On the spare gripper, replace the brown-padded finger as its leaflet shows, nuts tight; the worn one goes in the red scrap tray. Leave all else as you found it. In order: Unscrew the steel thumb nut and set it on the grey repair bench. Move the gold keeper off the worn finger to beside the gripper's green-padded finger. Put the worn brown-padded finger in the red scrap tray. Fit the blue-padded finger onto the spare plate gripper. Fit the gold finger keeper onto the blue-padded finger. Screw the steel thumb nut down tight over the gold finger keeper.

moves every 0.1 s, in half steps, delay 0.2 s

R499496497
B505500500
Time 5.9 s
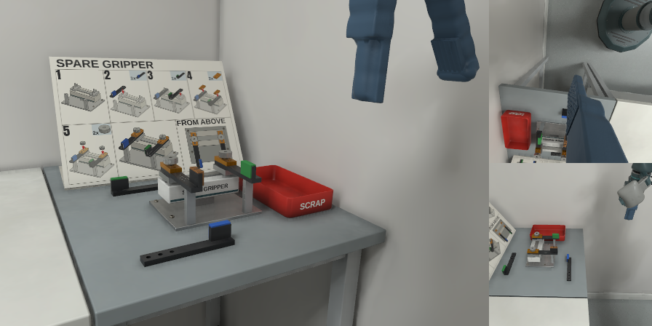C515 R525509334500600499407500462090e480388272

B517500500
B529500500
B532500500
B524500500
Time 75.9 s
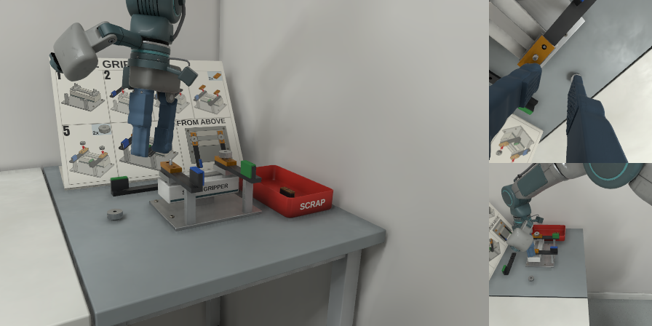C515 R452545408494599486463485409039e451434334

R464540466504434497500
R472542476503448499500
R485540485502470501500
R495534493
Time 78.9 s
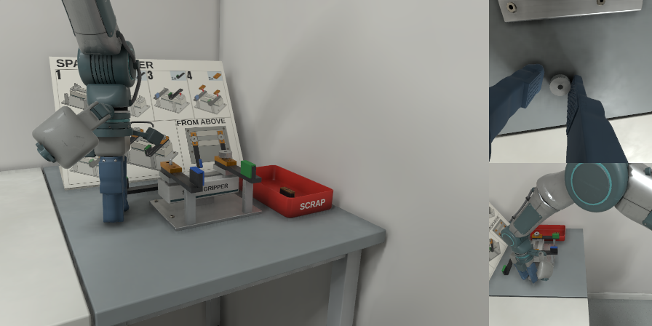C515 R444569402502599488515488402030e444443338

hold
hold
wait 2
R503474499500496500500
R508450502500488500500
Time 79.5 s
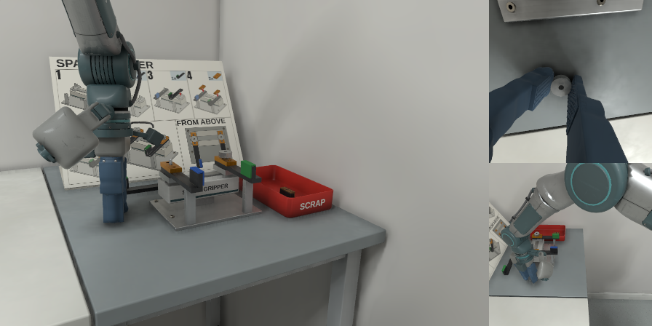C515 R444570402502599488515488402024e444443338

R526434514500462500500
R545430527500436500500
R556428535501424498500
R560430535501422498500
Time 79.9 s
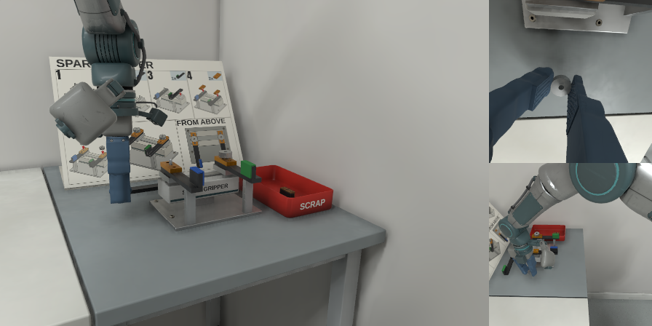C515 R449558405505599489541488410024e446437335

R559430534501420498500
R556432535501422498500
R547444530501432498500
R538464523501444498500
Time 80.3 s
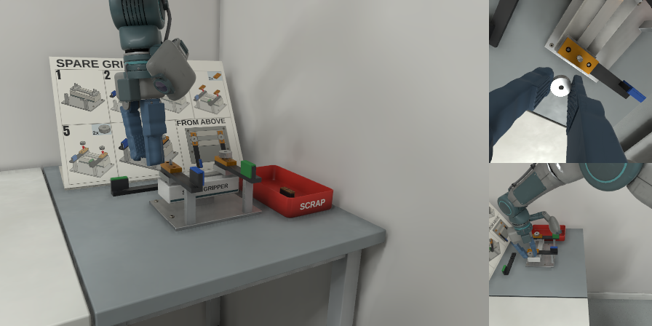C515 R462543414510599493585488448024e451434334

R524488515501464498500
R514510508501482498500
R504522500501492498500
R501522498
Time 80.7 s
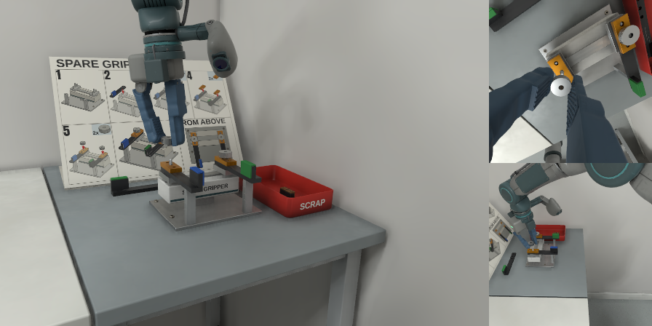C515 R468540418512599496596488475024e453435334

R497512496
hold
hold
hold
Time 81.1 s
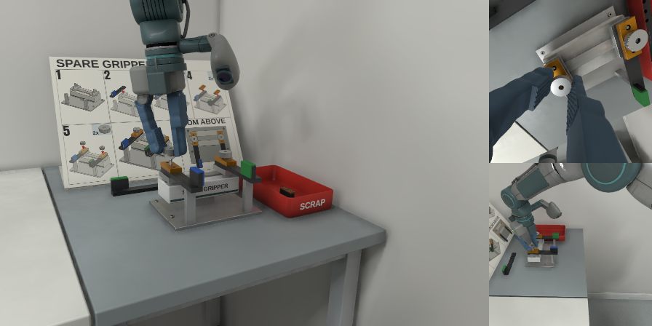C515 R468544418512599497596487476024e453436335

hold
R499502497
R499508497
R499510497
R499508497502500501500
hold
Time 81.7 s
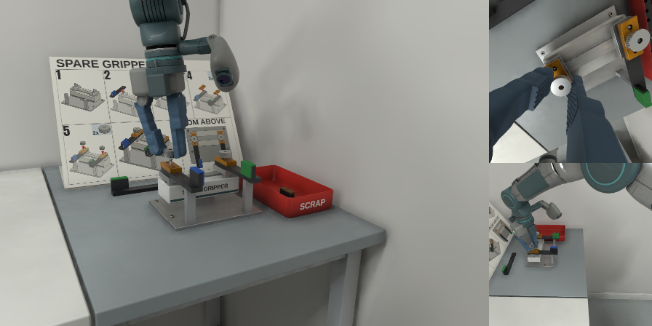C515 R468545418512599497596487476024e453438335

hold
hold
hold
hold
R497496496
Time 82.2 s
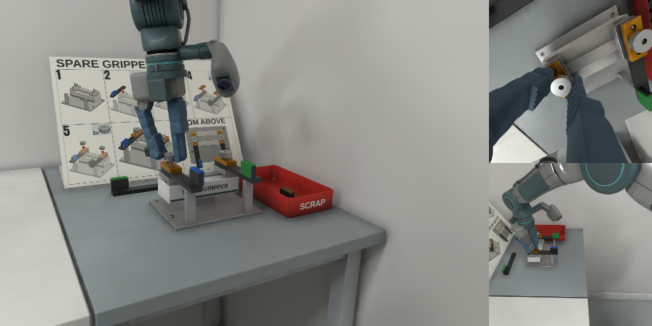C515 R468546418512599497596488476024e453438335

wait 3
R499502497
R498506495500504500500
R498504495500520500500
R498502492500542500500
R494502490500572500500
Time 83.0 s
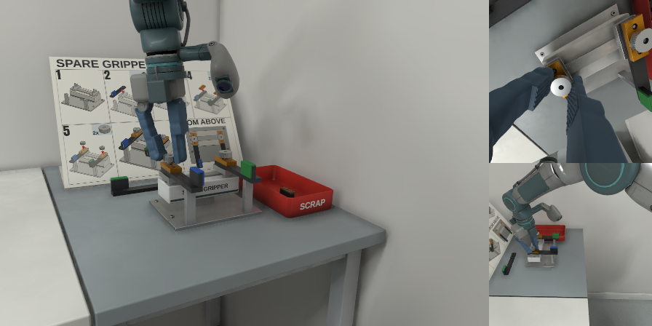C515 R468547418512599497595488473024e453438336

R492502486499598502500
R489502487499610502500
R488502489499614502500
R486502492499614502500
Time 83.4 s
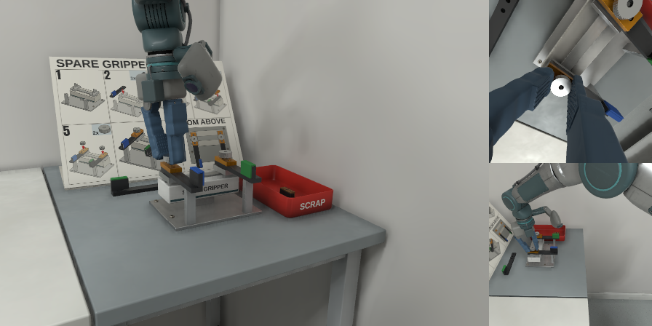C515 R467547416508599491565488425024e454441337

R485502494499614502500
R486502497501614503500
R486500501501614503500
R486500504501614503500
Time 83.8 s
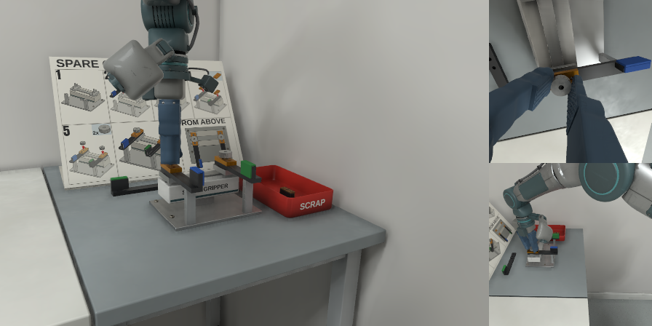C515 R465547415499599488487488402024e456443337

R488500505501614503500
R489500508501612503500
R492500510501612503500
R494500511501614503500
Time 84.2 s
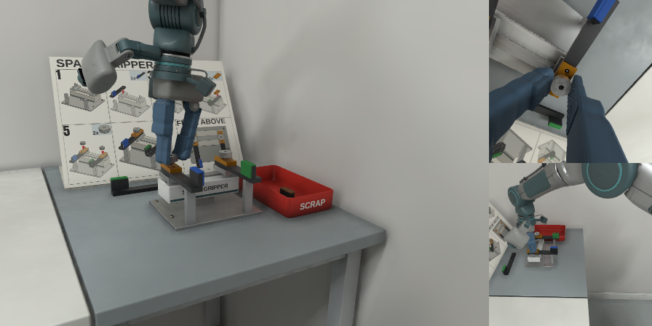C515 R462547416490599493418488444024e458440336

R497500510501614503500
R501500510501612503500
R504500509501612503500
R505500507501612503500
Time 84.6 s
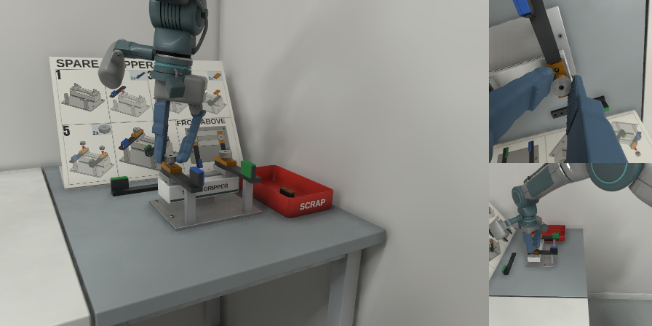C515 R462547419489599503404488524023e458436334

R508500507502612501500
R509500505502614501500
R510500503502614501500
R512500500502612501500
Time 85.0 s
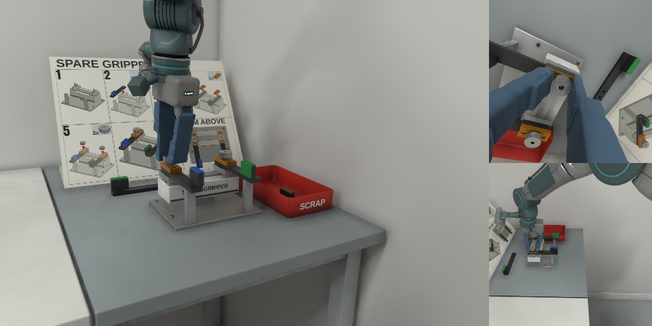C515 R463547421494599510454488588024e457434333

R511500497502612501500
R510500494502612501500
R509500491502612501500
R508500489500612500500
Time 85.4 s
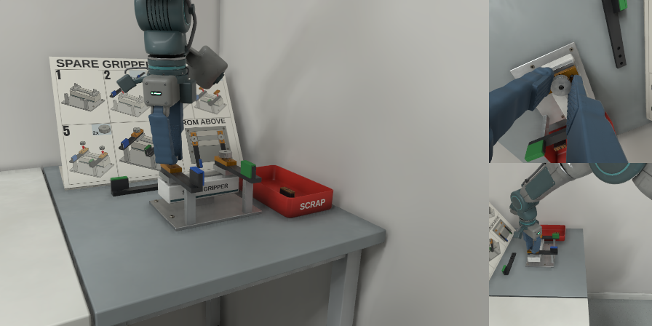C515 R466547421504599511535488593024e455433333

R507500488500608500500
R504500489500584500500
R500500491500558500500
R499500493500530500500
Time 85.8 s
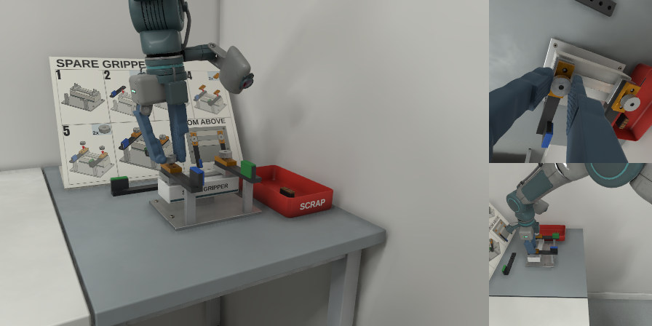C515 R468547420511599505591488539024e453435334

hold
hold
R504498497500500500516
R508496498500496500500
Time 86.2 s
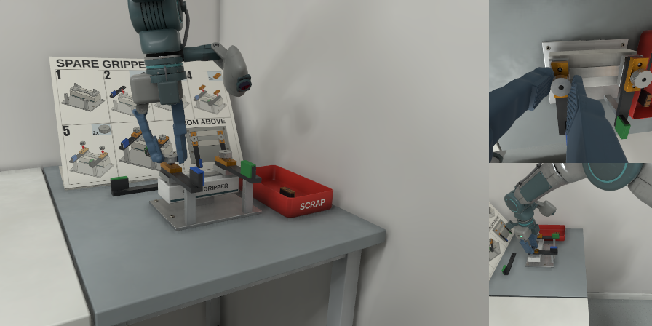C515 R468547419512599503597488521024e453436335

R508496502500478500500
R504496505500456500500
R495496509500426500500
R490496510501402498500
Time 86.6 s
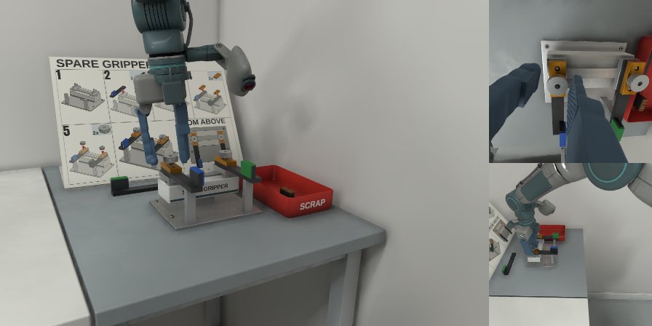C515 R470547420511599505593488536040e454436334

R487496511501390498500
R484494509501388498500
R481496506502388501500
R481496501502388501500
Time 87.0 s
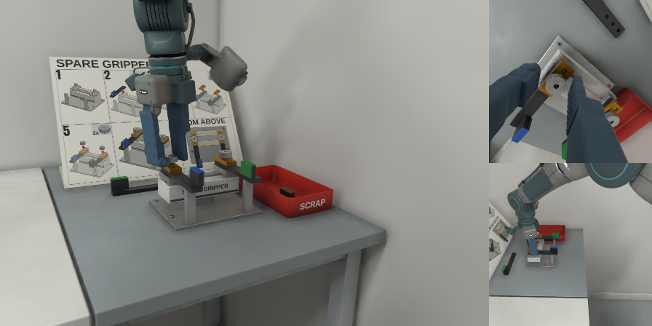C515 R467547423505599511540488591040e455435334

R481498497500386500500
R479496493501386498500
R479498488502388501500
R482496483502388501500
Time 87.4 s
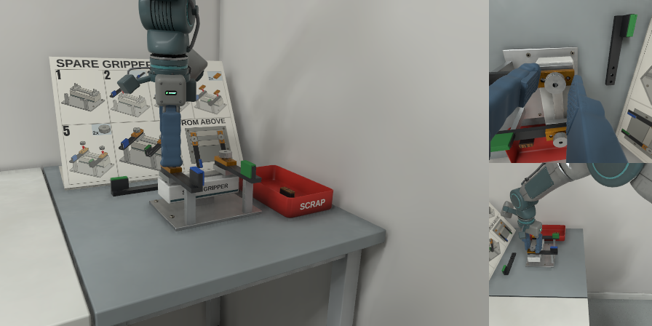C515 R463547423496599511459488590040e456435334

R488496480500388500500
R490496481500388500500
R494498478500386500500
R497498476500386500500
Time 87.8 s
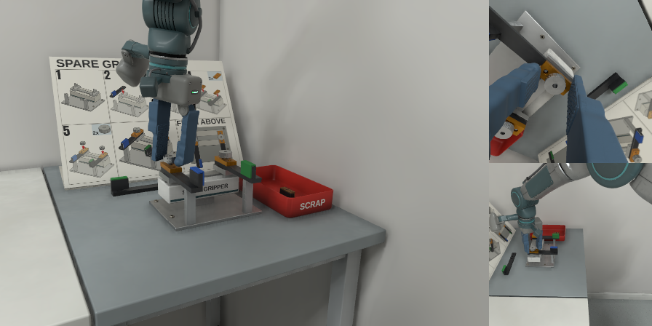C515 R460547420489599504405488530040e457436334

R502496476500388500500
R507498479498388499500
R511498481498388499500
R513498484500388500500
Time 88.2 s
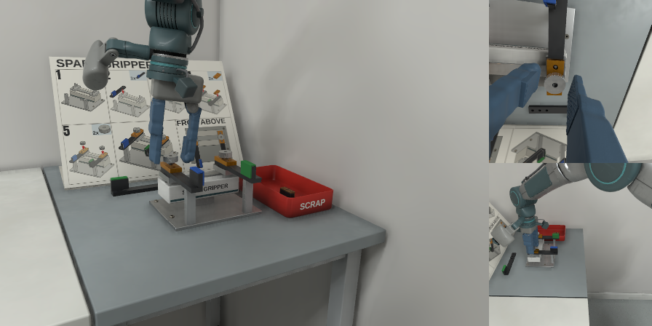C515 R461547416490599494415488449040e457439335

R515496485500388500500
R517496489499388497500
R518498496501388498500
R519498499501388498500
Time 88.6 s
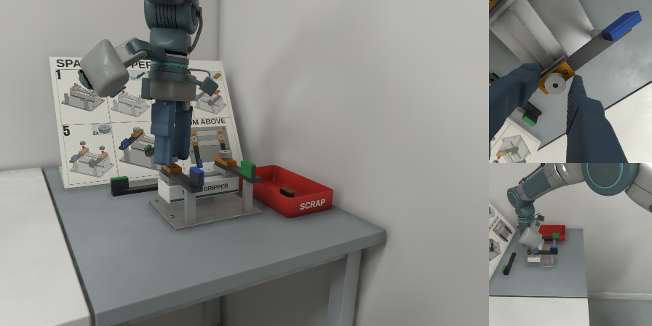C515 R464547413497599488482488402040e456440336

R517498502501388498500
R515496506499388497500
R513496509499388497500
R509496512501392498500
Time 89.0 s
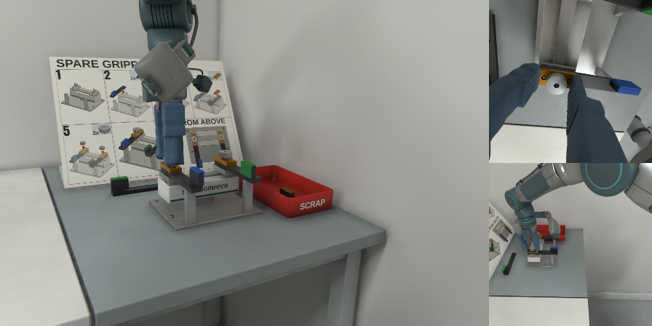C515 R468547414507599490561488422040e455440336

R501496510501414498500
R494496506501442498460
R494496503503472499500
hold
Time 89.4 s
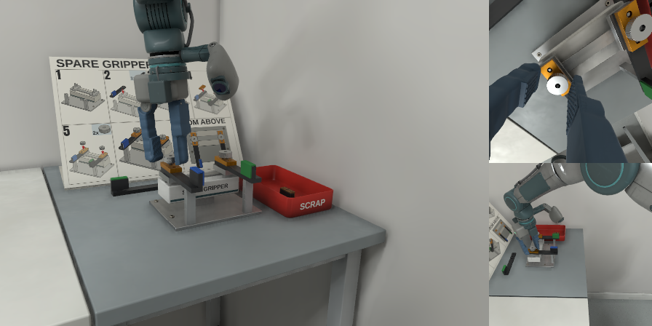C515 R469547417511599496596488474040e454438336

R499496497500500500500
hold
hold
R499496497500504500500
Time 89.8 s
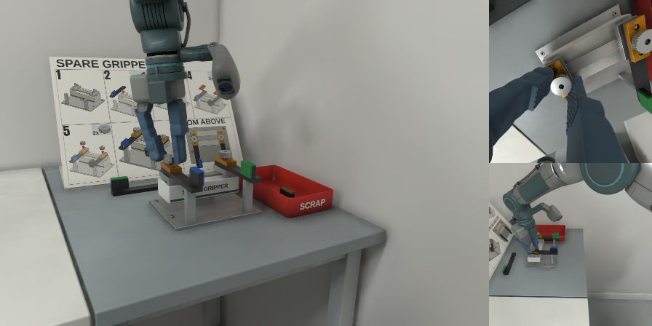C515 R468547417512599497597488478024e453438335

R498496495500520500500
R497496494500542500500
R494496490500572500500
R492496489502598501500
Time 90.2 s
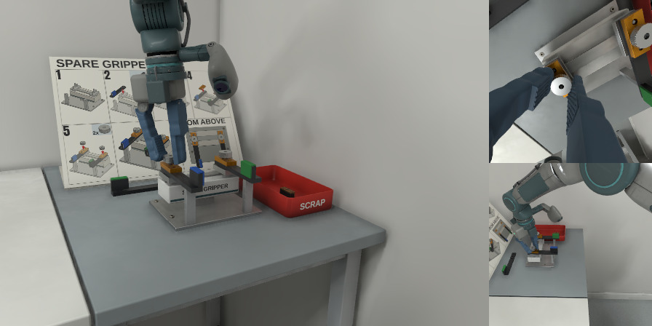C515 R468547417511599495592488463024e453439336

R491496488502612501500
R488496489499612502500
R486496492499612502500
R485496494499612502500
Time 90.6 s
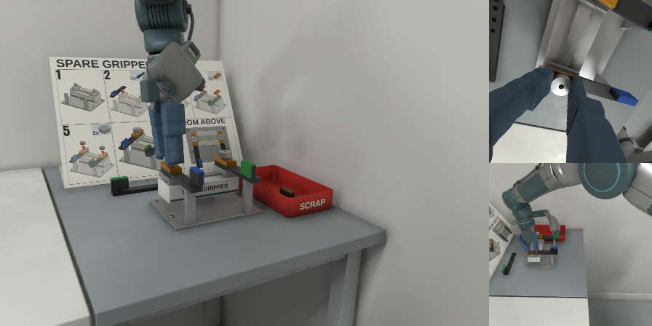C515 R466547415505599489539488409024e455441337

R486496497502612501500
R487496500502612501500
R487496502499614502500
R488496505501614503500
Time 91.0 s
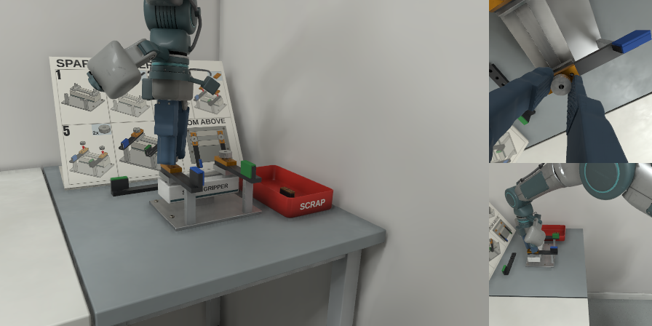C515 R464547415495599489458488410024e456442337

R492496507501612503500
R493496508499612502500
R495496509499612502500
R497496510501612503500
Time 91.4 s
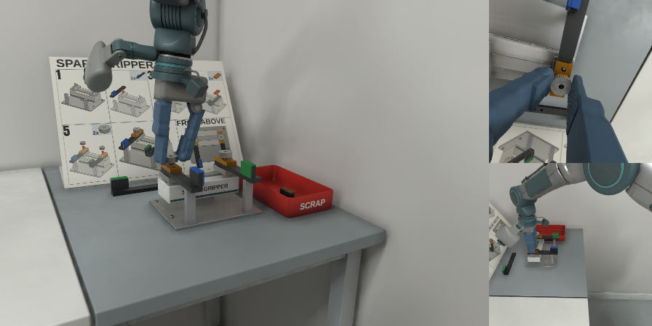C515 R462547417489599497405488472024e458439336

R501496510502612501500
R504496509500612500500
R505496507499612502500
R508496507502612501500
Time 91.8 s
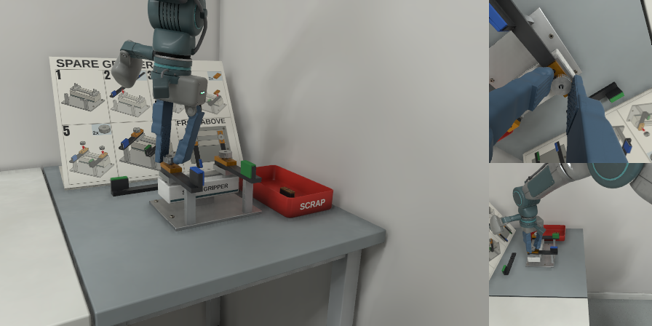C515 R462547420490599506416488552024e458436334

R509496505502612501500
R511496501502614501500
R512496500502614501500
R511496497500612500500
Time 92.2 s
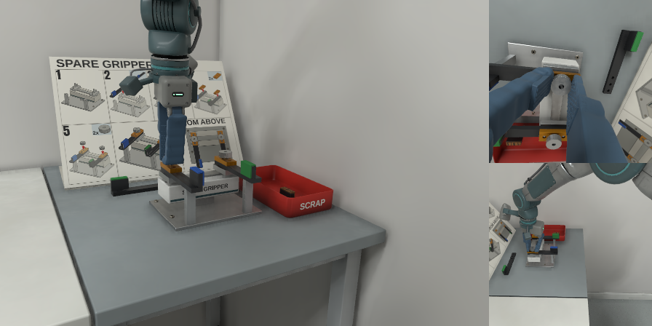C515 R465547422498599512483488598024e456433333

R510496494500612500500
R509496491500612500500
R508496489500612500500
R507496488500608500500
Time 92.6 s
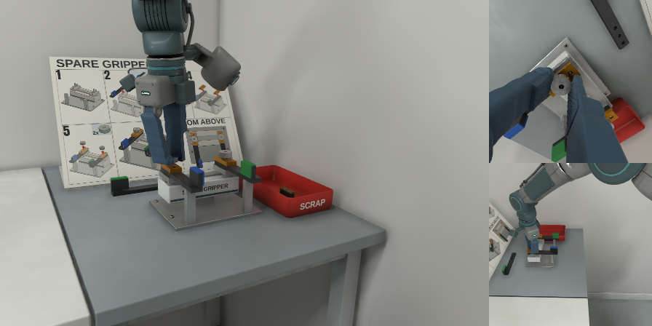C515 R467547421507599509562488578024e454434333

R504496489500586500500
R500496491500558500500
R498496495500530500500
hold
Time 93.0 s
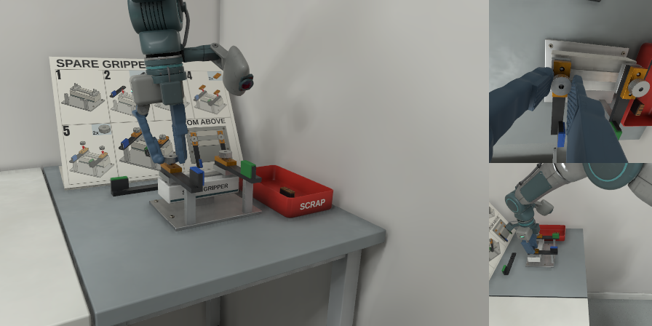C515 R468547419512599503596488526024e453436334

R499496497
hold
R499496497500500500516
R503496499
R507496499500498500500
R508496502502480501500
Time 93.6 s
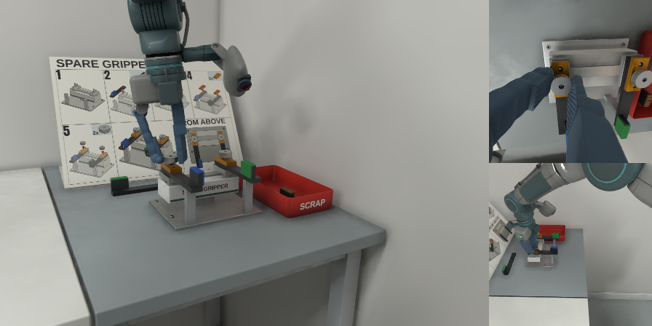C515 R468547419512599502597488521024e453436335

R503498504500458500500
R495496509500428500500
R489496512500402500500
R487498511501390498500
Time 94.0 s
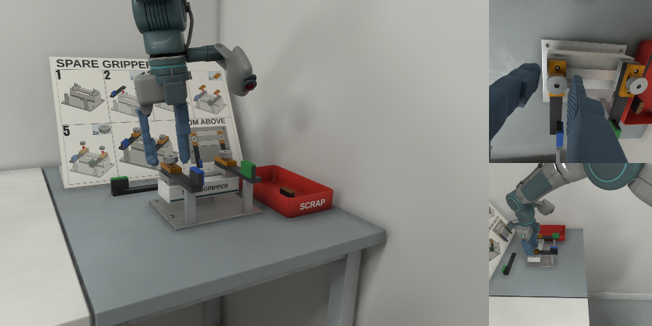C515 R469547420511599505590488542040e454436334

R485496507503386499500
R482496504502386501500
R481496501502388501500
R479498497501388498500
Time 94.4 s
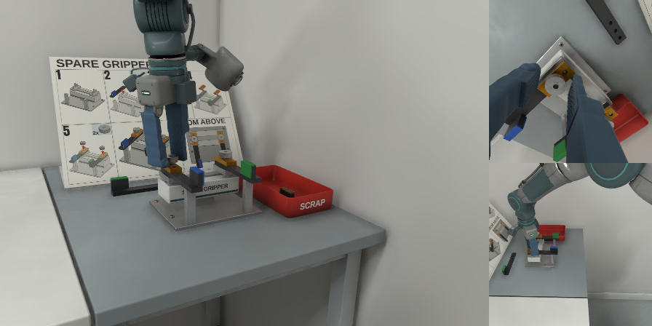C515 R466547423504599511530488595040e455434334

R479498493501388498500
R481496489500388500500
R484496484499388502500
R485496481500386500500
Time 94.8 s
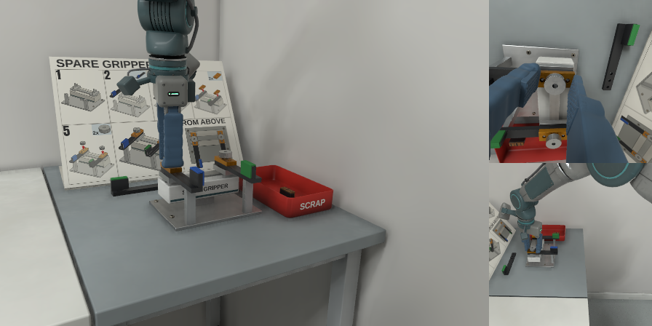C515 R462548423495599510450488586040e456435334

R489496478502386501500
R494498478500388500500
R499498477500388500500
R502498476500388500500
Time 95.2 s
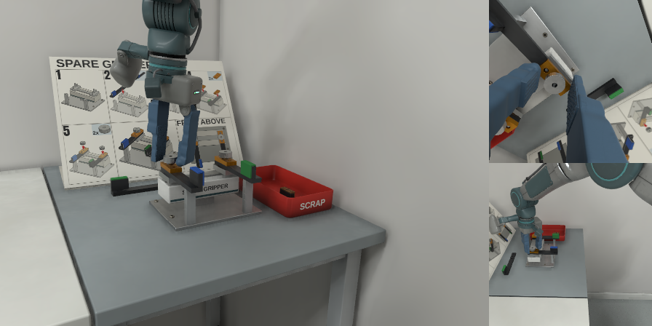C515 R460547419488599503403488519040e457437335

R507496479498388499500
R511498481498388499500
R513498484500386500500
R515498485500386500500
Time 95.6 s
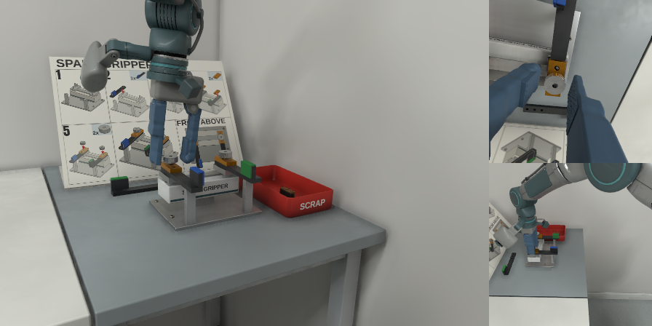C515 R461547415490599493421488440040e457439336

R517496489499388497500
R517496493499388497500
R516496500501388498500
R517498502501388498500
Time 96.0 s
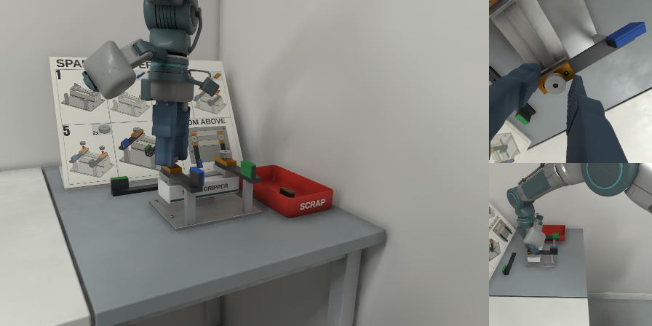C515 R465547413499599488492488401040e456440336

R517496507501388498500
R513496509499388497500
R509496512501392498500
R501498510501416498500
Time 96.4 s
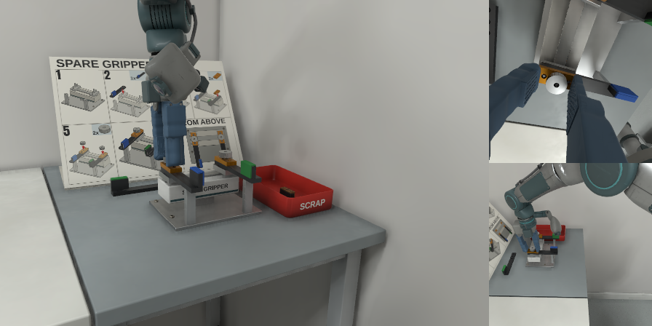C515 R468547415508599491569488429040e455439336

R496496507501444498460
R494496503501470498500
hold
hold
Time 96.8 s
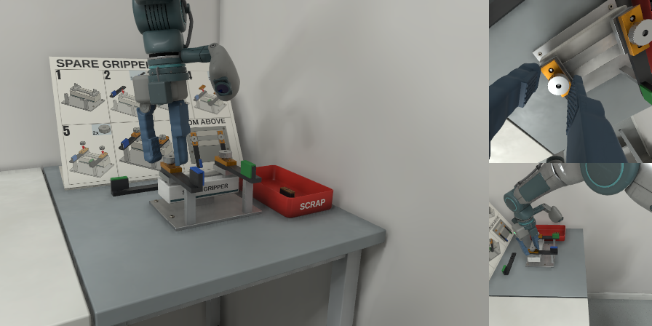C515 R469548417512599497596488476034e453438336

R499496497502504501500
R498496495502520501500
R498496492500544500500
R494496490499574502500
